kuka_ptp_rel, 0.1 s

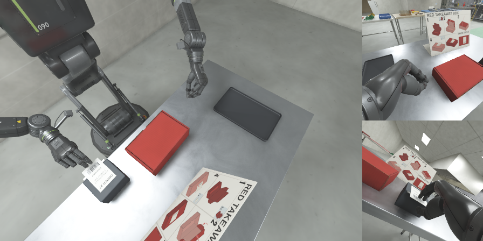R joints 39 65 -94 116 -51 -60 120, 425 -262 85, 64 4 -77, 77 5 64, 22, tips 15 29 125, 24 66 126, 7 66 125, -10 40 66, -21 39 60. L joints 67 57 -86 87 97 -27 25, 540 218 150, -5 -57 -82, -100 9 0, 0, tips 14 -43 123, 24 -49 125, 6 -51 126, -10 -41 60, -22 -40 55. Torso joints 383. Base. Camera 822 -149 747, -32 36 -87, 74 67 0

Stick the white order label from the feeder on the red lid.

R: PTP_REL {A1 0.36, A2 -0.48, A3 0.36, A4 -0.66, A5 0.59, A6 0.55, A7 -0.26}
R: GRIP(21.9)
